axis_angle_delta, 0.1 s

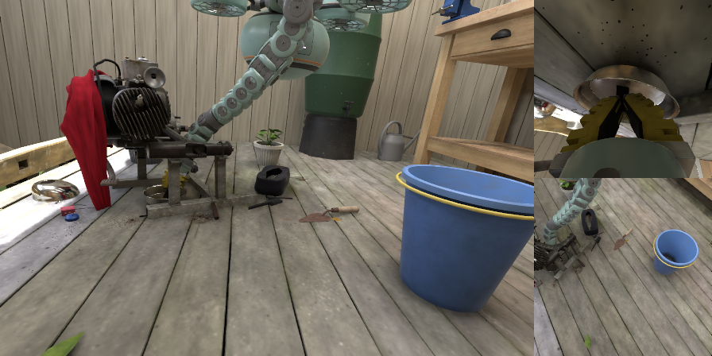R 176 -385 48, 36 -37 -86, 35 90 -24, 1. Camera 1155 -158 403, -95 12 -29, 9 99 9

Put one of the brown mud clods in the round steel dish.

position: 0.0 0.0 0.0; rotation: 0.40 -0.13 -0.91 0.1; gripper: 1.5
